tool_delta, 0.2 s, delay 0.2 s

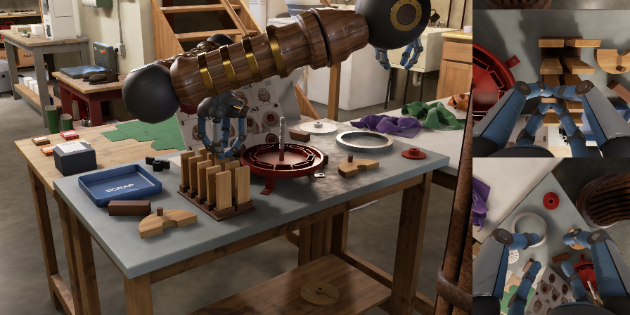R 524 278 1616, 0 100 0, -78 0 -63, 70, tips 0 -45 179, 44 0 179, 0 44 179, -44 0 179. L -45 462 1279, 0 100 0, -19 0 -98, 12, tips 0 17 176, 14 5 175, -3 -15 175, -15 -4 175. Camera 605, 0 35 94, 100 1 0

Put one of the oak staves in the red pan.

R500500500500500500501t500500500i500500501m500500501r500500501 L502483411500501512488t500489493i485490490m506517490r518509489
